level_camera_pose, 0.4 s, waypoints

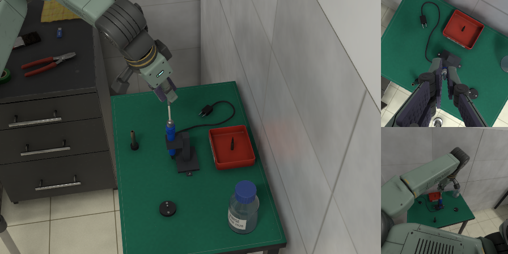R -61 779 800, 29 93 23, 62 0 -78, 6. Camera 1020, -1 74 67, 100 2 0
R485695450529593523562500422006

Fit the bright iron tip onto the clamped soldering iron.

R485697450529593523562500422000
